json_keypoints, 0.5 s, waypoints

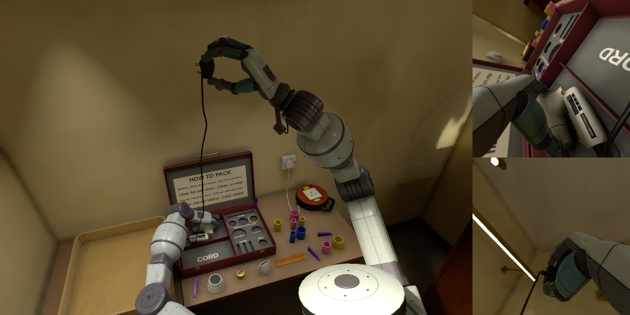R 560 227 1023, 56 82 -8, 4 8 100, 41, tips 19 29 153, 29 89 155, 5 92 155. L 960 271 45, 43 2 -90, 1 100 3, 119, tips 23 13 151, 31 -136 149, 6 -135 153. Base. Camera -149 355 1249, 80 -21 -57, -27 -96 -3
{"right": {"points": [492.5, 128.1, 1033.5, 558.5, 224.7, 993.1, 560.7, 229.4, 1053.9], "thumb": [19.4, 29.1, 152.9], "index": [29.4, 89.1, 154.7], "middle": [4.8, 91.9, 154.6]}, "left": {"points": [908.7, 268.9, 153.0, 960.8, 340.9, 46.5, 959.0, 201.9, 42.5], "thumb": [22.6, 13.5, 151.2], "index": [30.5, -136.2, 149.5], "middle": [6.2, -134.8, 153.2]}, "base": [0.0, 0.0, 0.000]}

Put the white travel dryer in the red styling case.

{"right": {"points": [492.3, 127.9, 1033.5, 558.6, 225.1, 1000.5, 560.2, 228.6, 1046.8], "thumb": [24.2, 72.0, 137.0], "index": [28.7, 57.3, 144.7], "middle": [5.8, 76.1, 150.7]}, "left": {"points": [908.3, 268.3, 155.3, 960.1, 337.9, 48.8, 958.4, 204.4, 44.5], "thumb": [21.0, -21.6, 154.1], "index": [28.8, -97.2, 156.4], "middle": [7.3, -111.1, 155.2]}, "base": [0.0, -0.2, 0.000]}
